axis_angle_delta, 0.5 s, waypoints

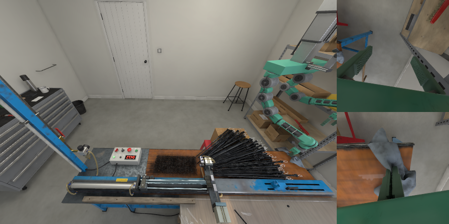R 544 -173 718, 1 1 -100, 4 100 1, 2. L 441 241 974, 0 0 -100, 20 98 0, 104. Base. Camera 803 -1528 1782, -74 20 -64, 25 97 1

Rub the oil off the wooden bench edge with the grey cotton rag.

right position: -2.5 -8.7 -0.9; rotation: -0.58 0.81 -0.01 0.7; gripper: 0.0
left position: -0.1 -0.1 -0.1; rotation: -0.80 0.60 0.00 0.1
